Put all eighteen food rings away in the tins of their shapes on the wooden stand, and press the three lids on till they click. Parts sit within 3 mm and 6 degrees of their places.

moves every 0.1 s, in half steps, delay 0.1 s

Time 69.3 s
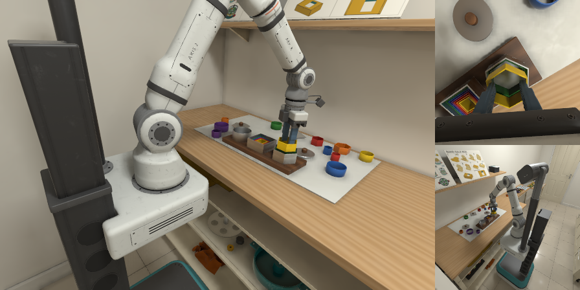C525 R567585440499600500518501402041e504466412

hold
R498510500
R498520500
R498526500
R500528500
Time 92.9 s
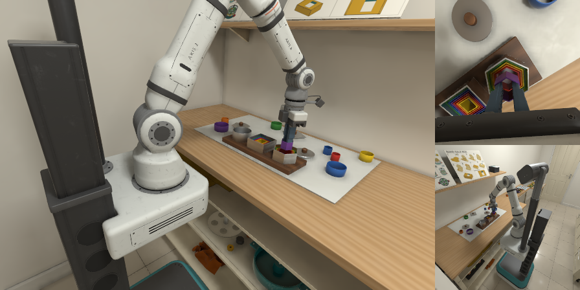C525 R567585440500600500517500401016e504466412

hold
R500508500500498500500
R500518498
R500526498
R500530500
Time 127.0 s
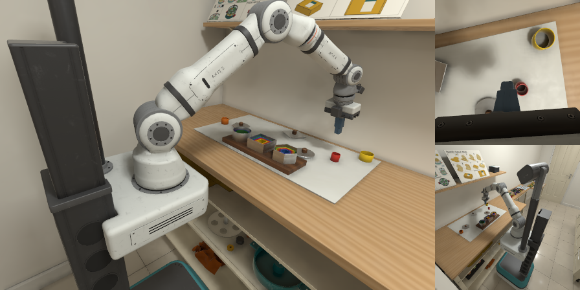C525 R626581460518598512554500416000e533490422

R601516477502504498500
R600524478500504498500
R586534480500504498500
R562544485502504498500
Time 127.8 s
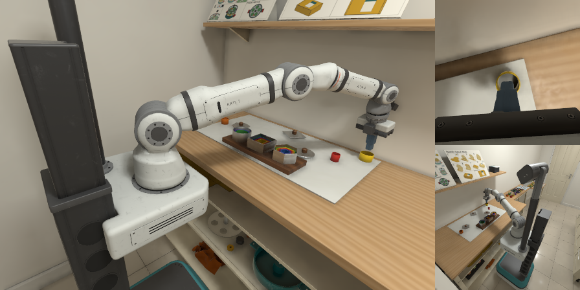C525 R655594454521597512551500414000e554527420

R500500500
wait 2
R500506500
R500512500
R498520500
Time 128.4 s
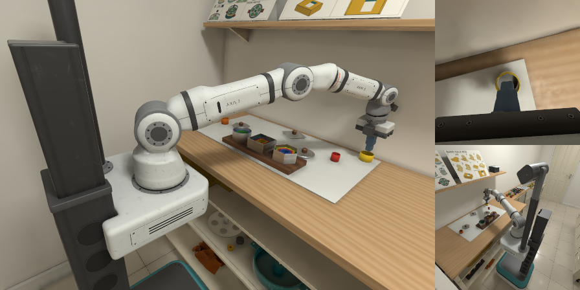C525 R655595454521597512551500414000e555527420

R498522500
R500518500
R500512500500500500524
R500506498
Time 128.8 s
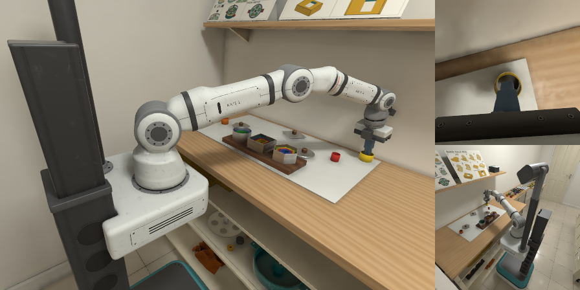C525 R655599454521597512551500414000e555529420

R500502498
hold
hold
hold
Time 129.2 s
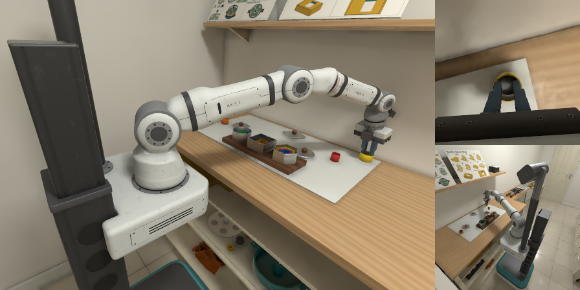C525 R655600453521597512551500414019e555529420

hold
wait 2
R498478500
R492452502
R469430508
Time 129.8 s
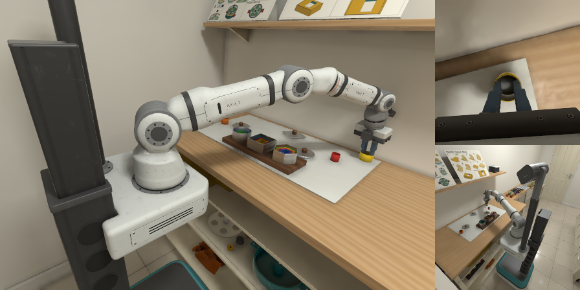C525 R655599453521597512551500414020e555528420

R442426514500498500500
R418438519500496500500
R400458522500496500500
R393476526498496502500
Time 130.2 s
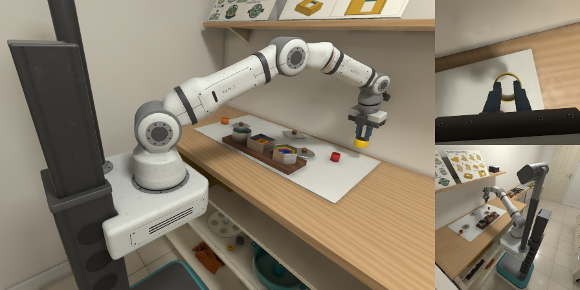C525 R644584456521597513552500415020e546507420

R391486526498496502500
R391494526500494502500
R389498525
R389498525500496500500
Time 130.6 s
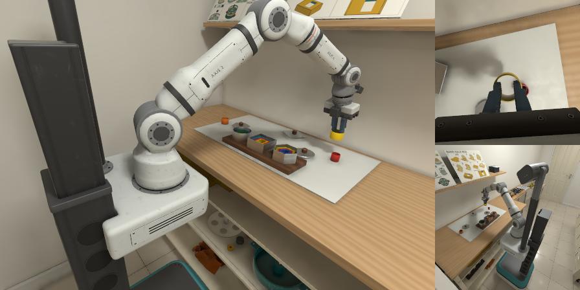C525 R624581461521597513554500416020e530487421

R391498526500494500500
R391500526500494502500
R391500524498496502500
R391498524498496502500
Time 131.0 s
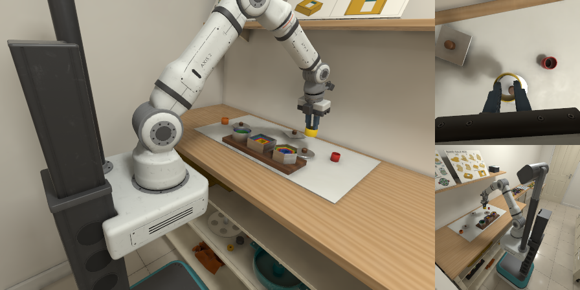C525 R599581467521597514558500418020e515475422

R391498526500494502500
R391500526
R391500526500496500500
R391498526500494500500
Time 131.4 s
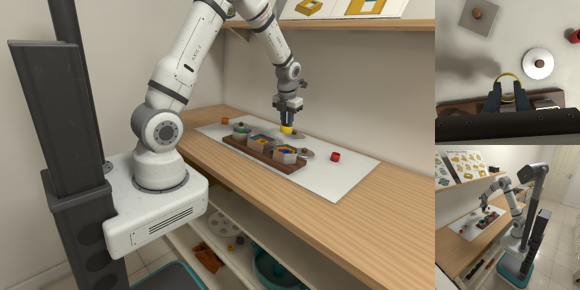C525 R572581473519597515560500420020e501468422

R391500524
R391502524500496502500
R395502526500496502500
R407502523500496502500
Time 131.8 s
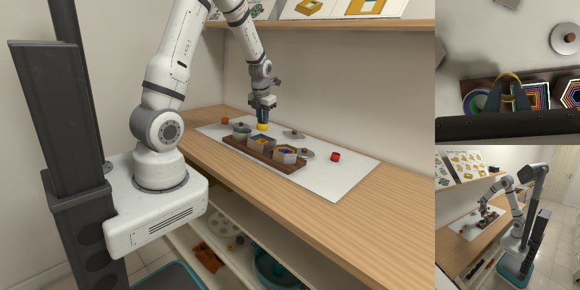C525 R548581479519597515563500422021e489463421

R424504520
R453512512
R478516504
R494512501
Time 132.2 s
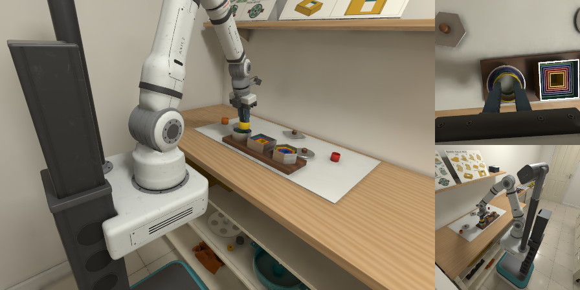C525 R532582483519597515564500423021e482461421

R498504500500498500500
hold
hold
R502508500
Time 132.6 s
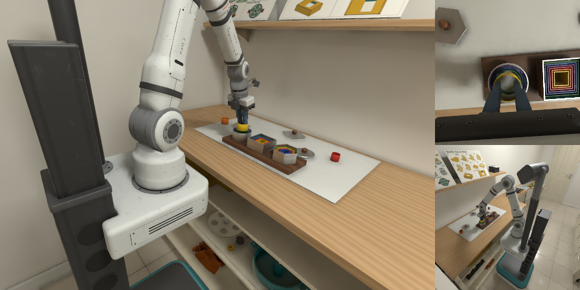C525 R531584483519597516565500424021e482461421

R502520500
R502528500
R502530500
R500532500
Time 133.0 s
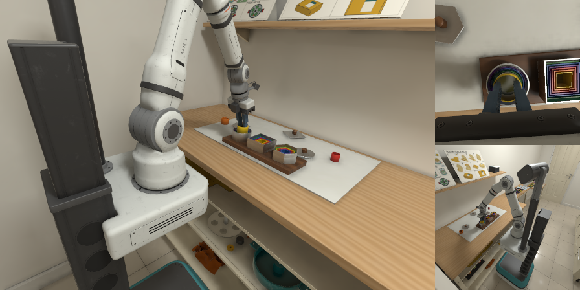C525 R532588483518597516565500424021e484462424

R500532500
R500526500
R500516498
R498506500
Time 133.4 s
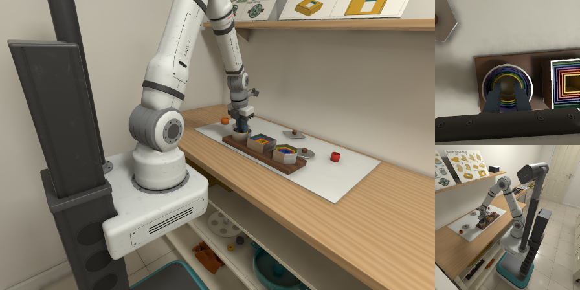C525 R532594483518597515565500424021e487465428

hold
R500502500
hold
R500502500500500500497
hold
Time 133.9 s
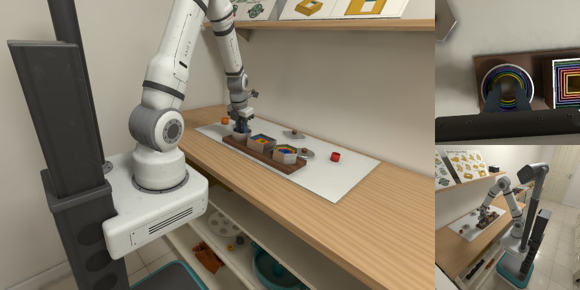C525 R532595483519597516565500424021e488465428

R500502500500500500497
hold
R500496498500500500482
R500480498
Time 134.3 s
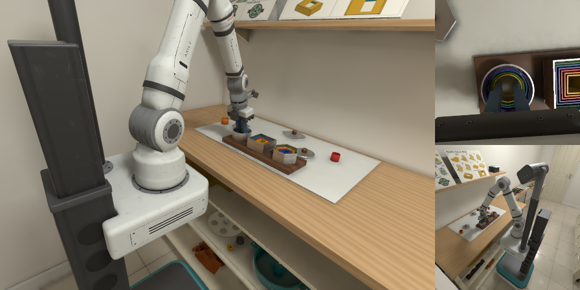C525 R532595483519597516565500424018e488465428

R499466504
R494458522498500502500
R488460543497500505500
R483470569495500507500
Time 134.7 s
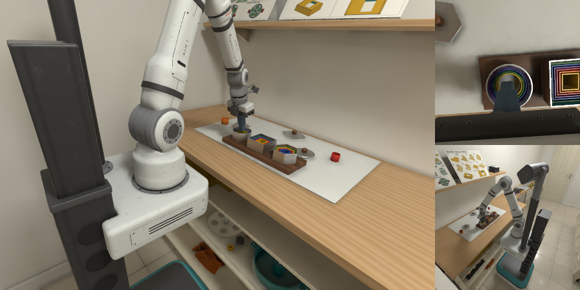C525 R531589485518597515565500424000e485463426

R479480586491500508500
R477490595492500510500
R475496595492500510500
R475498595492500510500
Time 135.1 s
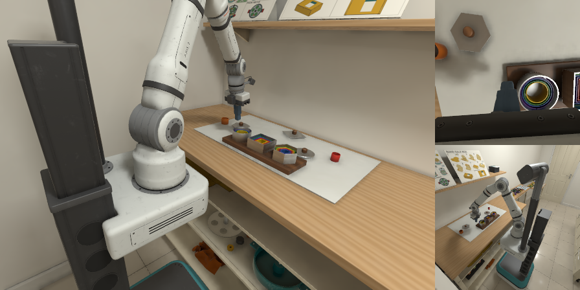C525 R527584502512599510565500424000e485467434

R475500595492500510500
R475504595492500512500
R474508593492500512500
R476516591493500507500
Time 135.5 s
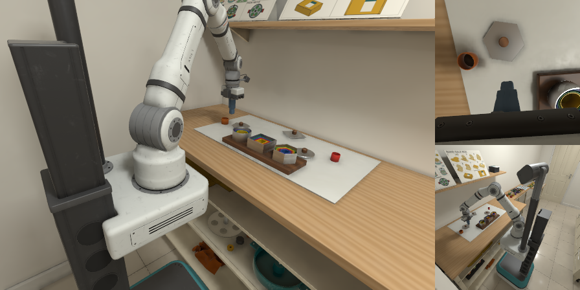C525 R521584523504600503565500424000e487476450

R477524586497500505500
R481532569
R487538548
R492534522
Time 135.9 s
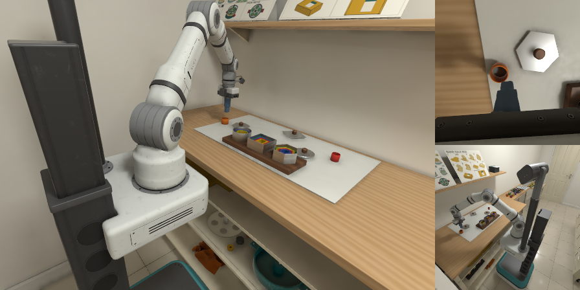C525 R516589541500600499565500424000e488489464

R497526507
R500512500
hold
hold
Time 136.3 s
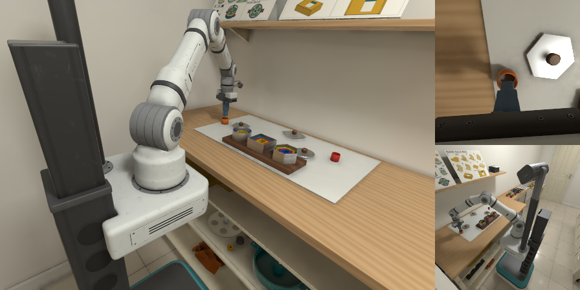C525 R515595544500600500565500424000e488493467

hold
hold
R500508500
R500518498
R500526498
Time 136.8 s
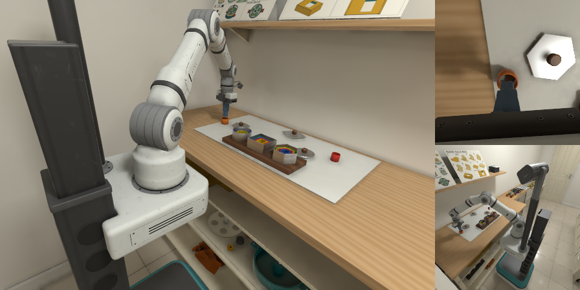C525 R515596544500600500565500424000e488493467

R500526500
R500520500
R500512500500500500515
R500506500
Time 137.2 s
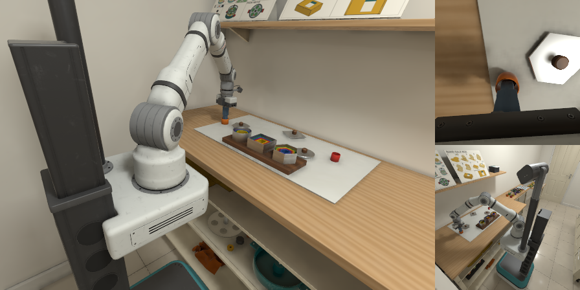C525 R515601544500600500565500424000e489495469

R500504500
hold
hold
hold
hold
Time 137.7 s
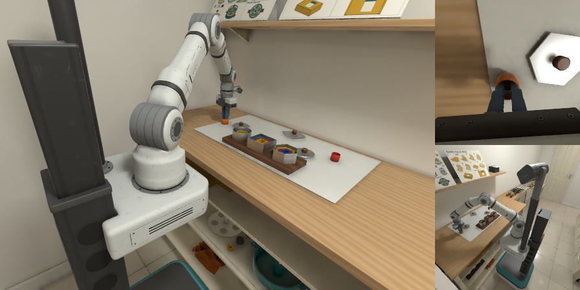C525 R515602544500600500565500424011e489495469

R500478498
R501454494
R507430474
R514422448
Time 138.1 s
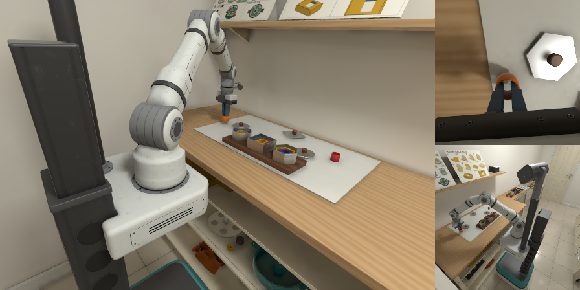C525 R515595543500600500565500424011e488493467

R521436422
R523456405
R528476398
R529486394
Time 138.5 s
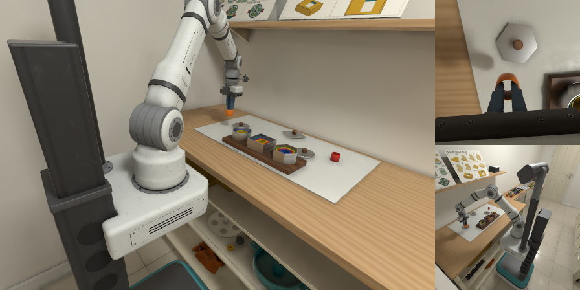C525 R520583526500600500565500424011e488480454

R527494394
R527498394
R527500394
R528502396
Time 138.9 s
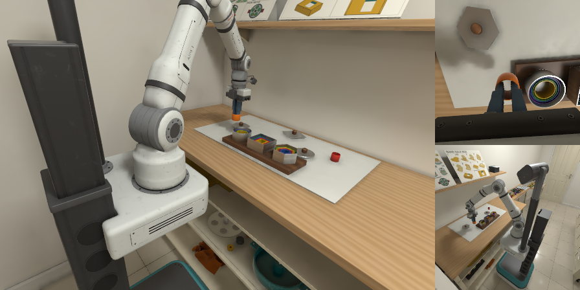C525 R526582502500600500565501424011e488470439

R522502410
R518506429
R512512457
R506516480
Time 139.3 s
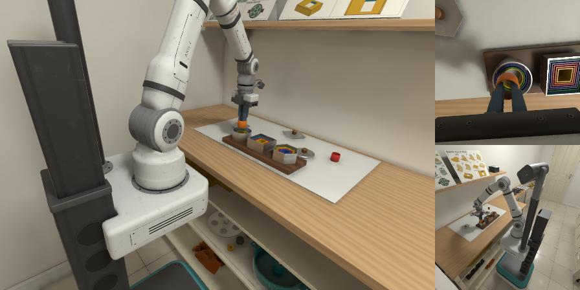C525 R531583484500600500565501424011e488465428

R503510493
R500504498
hold
hold
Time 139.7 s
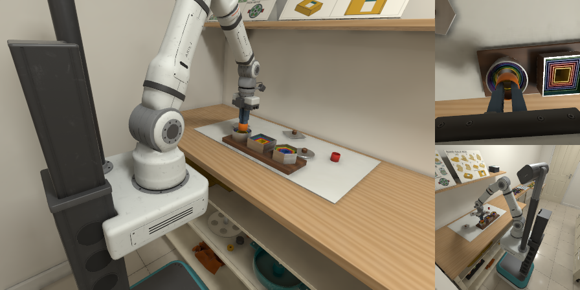C525 R531585483500600500565500424011e489465428

R500510500
R498520500
R498526500
R500528500
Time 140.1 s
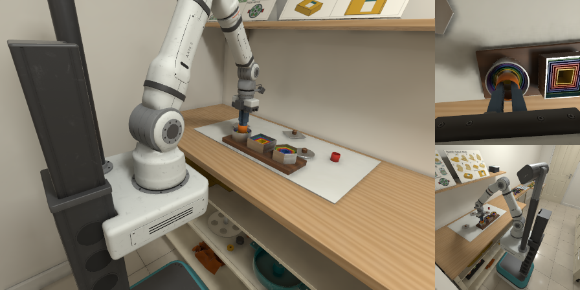C525 R531588483500600500565500424011e490466429

R500532500
R500534500
R500526500
R500516498
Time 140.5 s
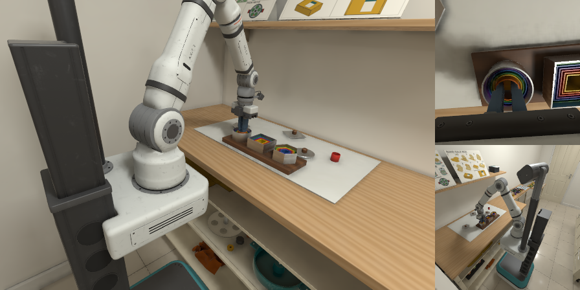C525 R531595483500600500565500424011e493468433

R500506500
hold
hold
R498502500500500500494
R500502500500500500494
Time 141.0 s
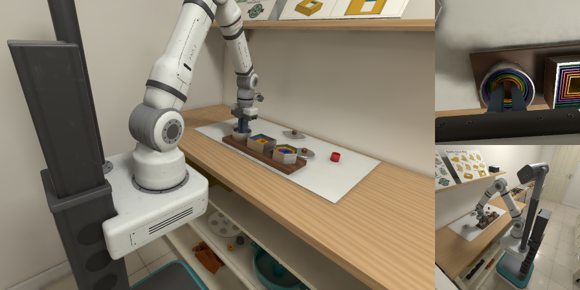C525 R531596483500600500565500424011e493469434

R500502500500500500494
R500500500500500500495
R498488500
R500468500
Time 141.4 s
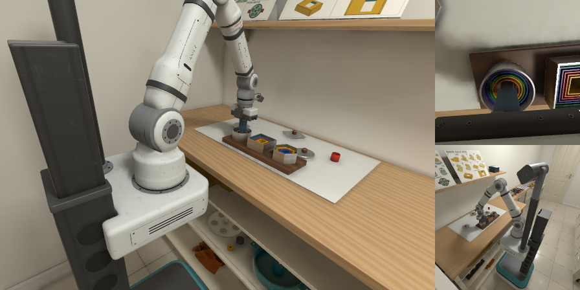C525 R531597483500600500565500424000e493469434

R513454495
R536450486
R563458477500500500540
R585472468500500500540
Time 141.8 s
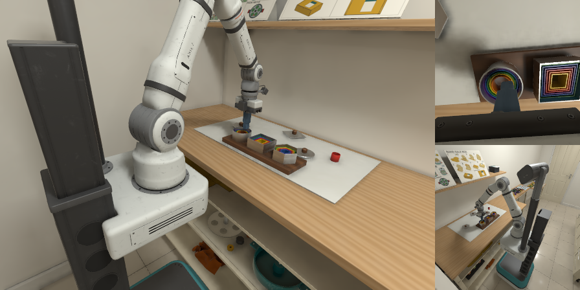C525 R536587481500600500565500424000e492466429

R599484463500500500540
R603492463500500500536
R603496463
R602498461
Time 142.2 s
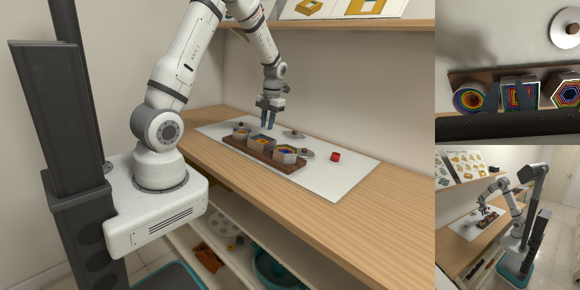C525 R558584473499600500565501424031e500468426

R603500463
R603500463
R603500463
R602500461
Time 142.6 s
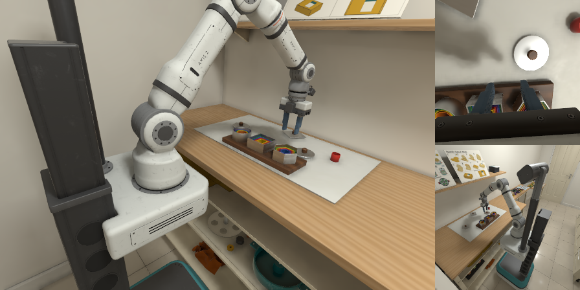C525 R580583465499600500565501424044e512474425

R602504461
R603506463
R601512463
R599518463
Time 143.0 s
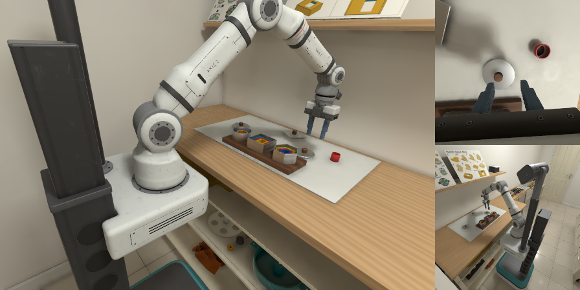C525 R603584457499600500565501424044e526483423

R587526468
R570536473
R543540483
R519534492
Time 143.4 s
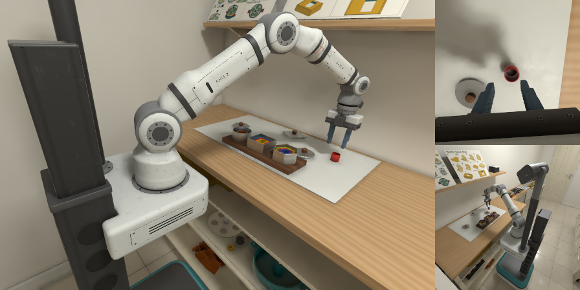C525 R619590451499600500565501424044e538497421

R504522499
hold
hold
hold
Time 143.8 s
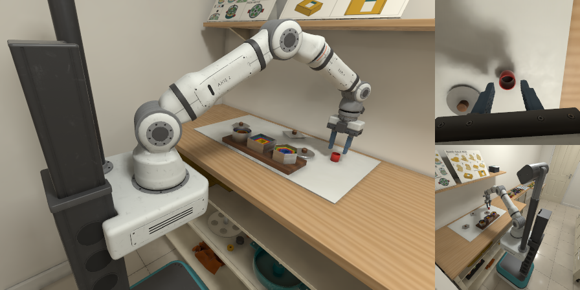C525 R621595450500600500565500424044e541500421

R500508500
R500518500
R500520500
R500514502
R498506500
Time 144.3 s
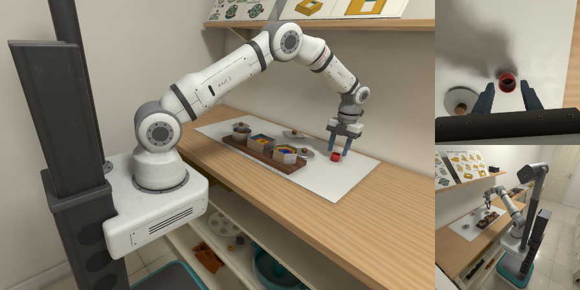C525 R622598450500600500565500424044e542502421

hold
hold
R500500500500500500482
hold
hold
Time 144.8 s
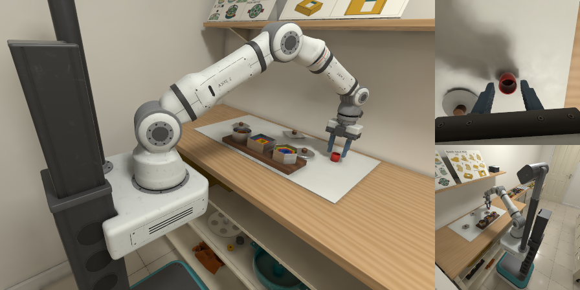C525 R621599450500600500565500424044e542502421

hold
hold
hold
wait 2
R500478500
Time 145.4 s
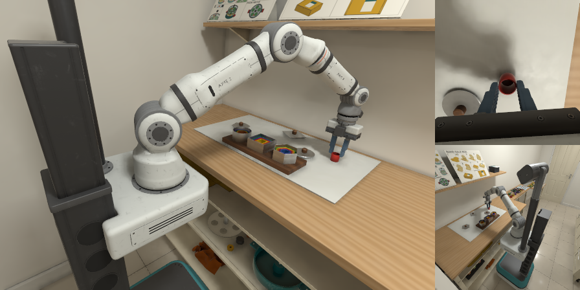C525 R621599450500600500565500424031e542502421

R494454501
R475434509
R451428518
R428438527
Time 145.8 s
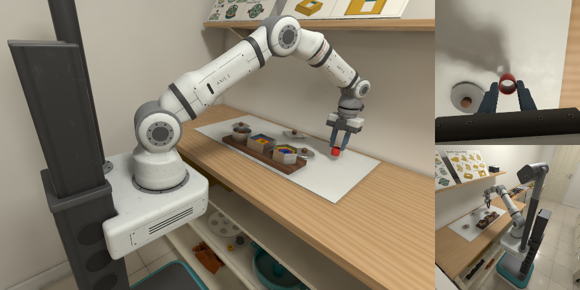C525 R620593450500600500565500424031e539497421

R411456533
R403474536
R401484537
R401492535
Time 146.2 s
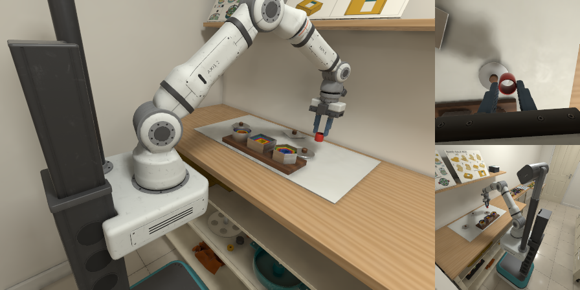C525 R601580457500600500565500424031e525483422

R399494535
R399496537
R399498537
R401500537
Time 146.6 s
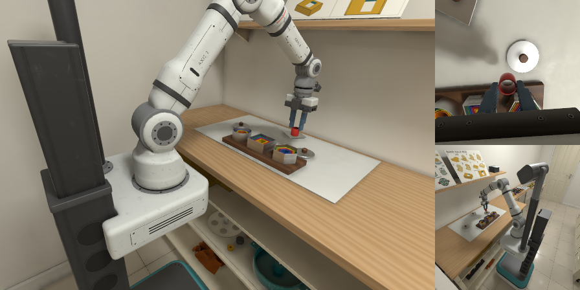C525 R579579465500600500565500424031e511473424

R401500537
R399498537
R399500537
R401500537
